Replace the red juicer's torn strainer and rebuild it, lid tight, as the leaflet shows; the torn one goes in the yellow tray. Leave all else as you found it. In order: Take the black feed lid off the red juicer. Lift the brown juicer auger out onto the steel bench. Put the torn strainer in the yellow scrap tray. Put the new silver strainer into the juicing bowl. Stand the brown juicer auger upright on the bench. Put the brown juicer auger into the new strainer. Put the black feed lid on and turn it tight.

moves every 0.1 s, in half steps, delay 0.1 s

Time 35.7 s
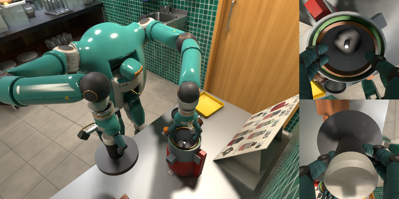C541 R466621334500600500427500569043t500471645i512530646m488530646e393574350 L528652363501600500401501489066t500538645i512455648m488455648e536585437

Li500462491m500463491
Li500461490m500462490
Li500460489m500460489
Li500458488m500459488
Li500457487m500458487
Li500456486m500457486
Li500455485m500456486
Li500455484m500455485
Li500454483m500454484
Li500453482m500454483
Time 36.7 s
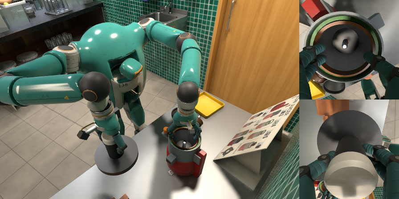C541 R465621334500600500427500569043t500471645i512530646m488530646e393574350 L527652363500600500401500489068t500534643i512449647m488449647e536586437

Lt500552491i500452482m500453482
Li500452481m500452481
L502510499
L504508498t500553491
L504506498t500554492
L503502501
L503494501
L503484501
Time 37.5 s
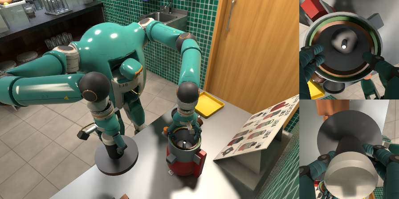C541 R465621334500600500427500569043t500471645i512530646m488530646e393574350 L527652363500600500401500489068t500532644i512447647m488447647e536585437

L502476499t500556491
L503474501
L503484501
hold
hold
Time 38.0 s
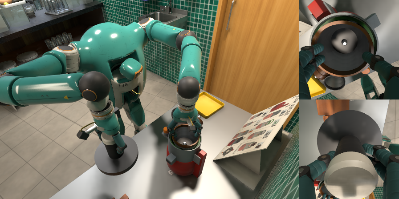C541 R465621334500600500427500569043t500471645i512530646m488530646e393574350 L527648363500600500401500489068t500532644i512447647m488448647e536583437

Lt500557490
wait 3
Lt500558490
hold
hold
Li500454482
hold
Lt500559489
hold
hold
Lt500559488
Lt500560488
L503492501
L503476501
L505450502
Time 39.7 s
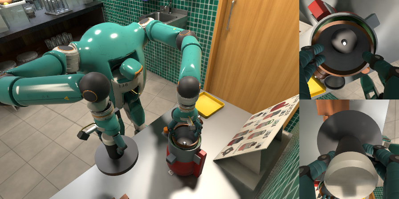C541 R466621334500600500427500569043t500471645i512530646m488530646e393574350 L527645363499600500401499489068t500532645i512448647m488448647e536582437

L508424508t500561487
L514420527
L528442560
L544466585
L550486594
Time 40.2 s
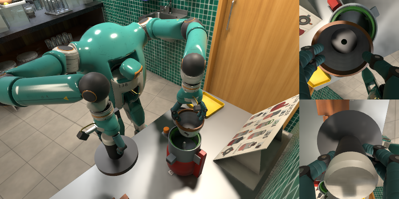C541 R465621334500600500427500569043t500471645i512530646m488530646e393574350 L533629374501600500401500489068t500532645i512447647m488448647e547571448

L552500597
L550506598
L550514598
L548526595e549500592
L547540591e541506587
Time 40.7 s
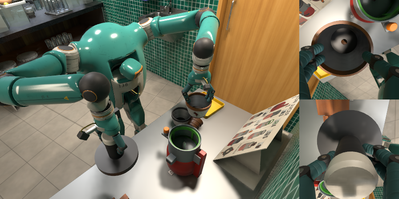C541 R466621334500600500427500569043t500471645i512530646m488530646e393574350 L547632401501600499401500489068t500532645i512447647m488448647e564570473

L545548587
L547550586
L544552585
L543552584
L544554585
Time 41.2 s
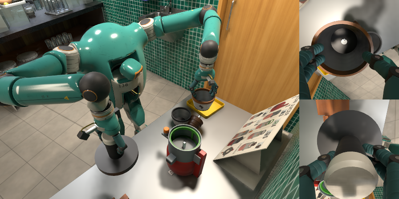C541 R466621334500600500427500569043t500471645i512530646m488530646e393574350 L559646424500600500401500489068t500532645i512447647m488448647e571575497

L544552585
L544554585
L543554584e496506574
L543556584
L544558579
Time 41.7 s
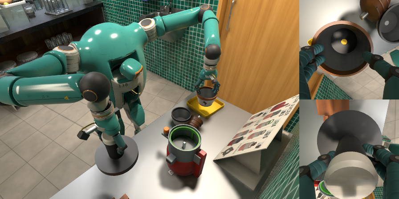C541 R466620334500600500427500569043t500471645i512530646m488530646e393574350 L571661447501600500401501489068t500532645i512447647m488448647e571578518

L539564574
L530566557500498500500
L515562528
L503552507500500500500
L500540500
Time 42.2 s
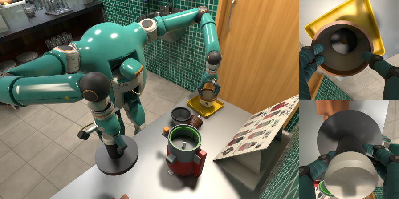C541 R466621334500600500427500569043t500471645i512530646m488530646e393574350 L578677459500600500401500489068t500532645i512447647m488448647e571583524

L499524498
L500510500
hold
hold
hold
Lt500524500i500495499m500495499
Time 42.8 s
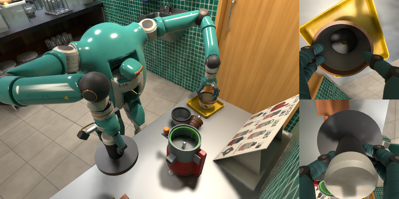C541 R465621334500600500427500569043t500471645i512530646m488530646e393574350 L577680459500600500401500489068t500532645i512447647m488448647e571585523

L503502501t500513500i500508499m500507499
L504502500t500511500i500510499m500510499
L504500500t500504500i500511500m500511500
L504500500t500496500i500512500m500512500
L506498499t500490500i500512500m500512500
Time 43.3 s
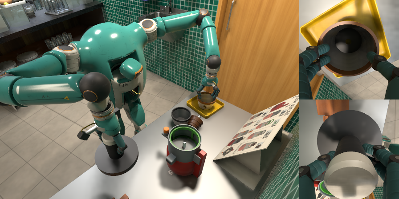C541 R466621334500600500427500569043t500471645i512530646m488530646e393574350 L579681459500600500401500489061t500540646i512462647m488462647e571585523

Lt500492499i500505500m500505500
L503498501t500479495i500514497m500514497
L500486500t500498500i500502500m500502500
L496470495t500488497i500511498m500511498
L475456483t500507502i500497501m500497501
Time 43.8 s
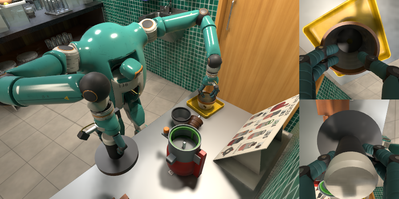C541 R466621334500600500427500569043t500471645i512530646m488530646e393574350 L579677459500600500401500489034t500525644i512473645m488473646e571584524

L451454467i500497501m500497501e502480484
L432468451e506488460
L420484442
L414490439
L415494441
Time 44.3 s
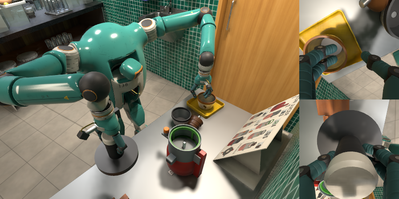C541 R466621334500600500427500569043t500471645i512530646m488530646e393574350 L563670447500600500401500489042t500530645i512471646m488471646e572581517

L414492439
L414490439e500504417
L420492443e494502417
L427492449
L445492461
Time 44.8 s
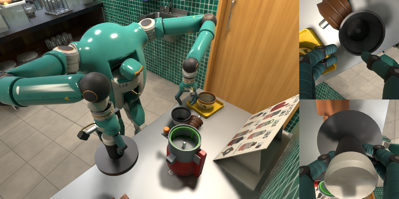C541 R466621334500600500427500569043t500471645i512530646m488530646e393574350 L538667430500600500401500489042t500530645i512471646m488471646e572584492

L463498475
L482500488
hold
hold
L502514499
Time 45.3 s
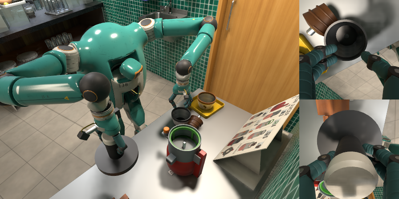C541 R466621334500600500427500569043t500471645i512530646m488530646e393574350 L533667427500600500401500489042t500530645i512471646m488471646e571585486

L501532497
L501554497500502500500
L502566499
L501562502
L500542500
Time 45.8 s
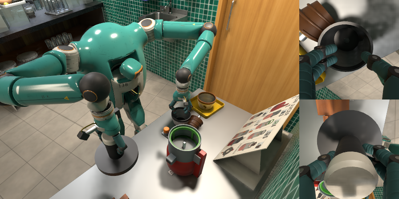C541 R466621334500600500427500569043t500471645i512530646m488530646e393574350 L534681426500600500401500490042t500530645i512471646m488471646e571593484

L500520500
L500506500
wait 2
Lt500509500i500491500m500491500
L500500500t500517500i500483500m500483500
Lt500524500i500476500m500476500
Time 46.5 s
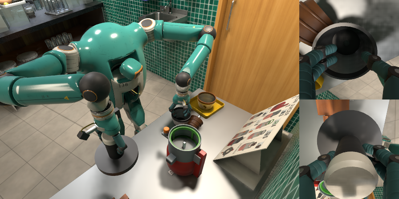C541 R466621334500600500427500569043t500471645i512530646m488530646e393574350 L534684426500600500401500490050t500534645i512467647m488467647e571595484

Lt500520500i500480500m500480500
Lt500524499i500478499m500478499
Lt500528498i500476498m500476498
Lt500532497i500474497m500473497
Lt500535496i500471496m500471496
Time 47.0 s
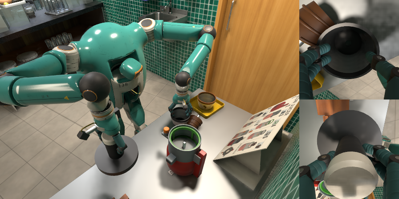C541 R465621334500600500427500569043t500471645i512530646m488530646e393574350 L534683426501600500401501489063t500538646i512458648m488459648e571594483

Lt500539494i500469495m500469495
Lt500541493i500466494m500466494
Lt500542492i500464493m500464493
Lt500544491i500462492m500462492
Lt500546490i500460491m500460491
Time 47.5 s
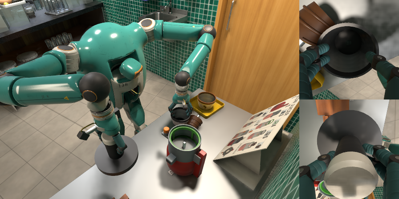C541 R465621334500600500427500569043t500471645i512530646m488530646e393574350 L533682426501600500401501489065t500539646i512456648m488456648e571594483

Lt500547490i500458490m500458490
Li500456488m500456488
Lt500548490i500454487m500454487
Li500452486m500453486
Lt500548490i500451484m500451484
Li500451483m500450482
Li500450481m500450481
Li500450481m500451481
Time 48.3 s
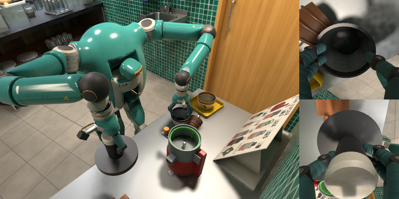C541 R465621334500600500427500569043t500471645i512530646m488530646e393574350 L533682426500600500401500490067t500535644i512451648m488450648e571594483

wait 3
L506512504
L506510504
L506508504t500553491
L506506504
L506500504
L503490503
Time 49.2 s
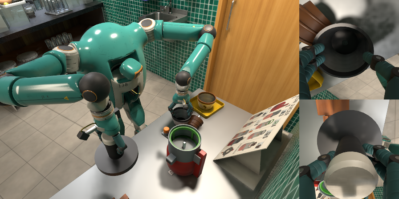C541 R465621334500600500427500569043t500471645i512530646m488530646e393574350 L533682426499600500401499490068t500533643i512448647m488448647e571594484

L501482502t500554492
L500476500
L500480500t500555492
L500490500
Rt500532487i500471489 L500498500
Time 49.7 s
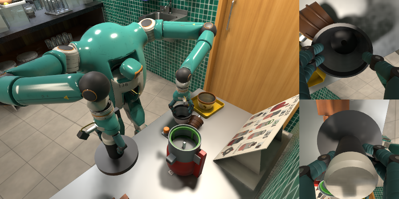C541 R465621334500600500427500569043t500471645i512530646m488530646e393574350 L534677426500600500401500490068t500532644i512447647m488446647e571591485

Lt500556491
hold
hold
Lt500557491
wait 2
L500486500
L500466500t500558490
L500442500
